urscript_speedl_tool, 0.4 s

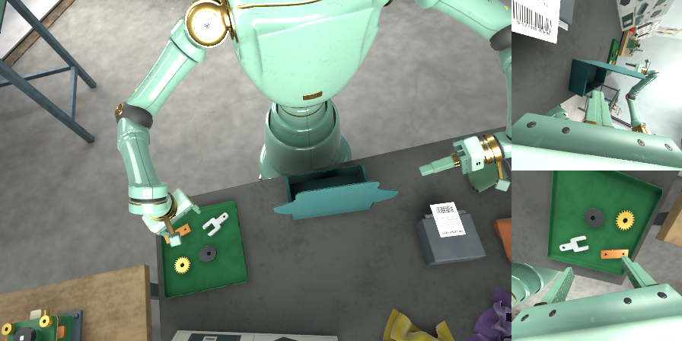R -311 813 222, -1 100 1, -77 0 -64, 86. L 317 787 322, -90 42 -14, -42 -91 -5, 0. Base. Camera 941, -13 91 40, 99 14 0

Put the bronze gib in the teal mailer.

speedl(in_tool([-0.029, 0.046, 0.044, 0.00, 0.00, -1.39]), a=5) # right
rq_move(90) # right
speedl(in_tool([0.000, 0.000, 0.000, 0.00, 0.00, 0.00]), a=5) # left
rq_move(255) # left
set_base([0.000, 0.000, 0.000])
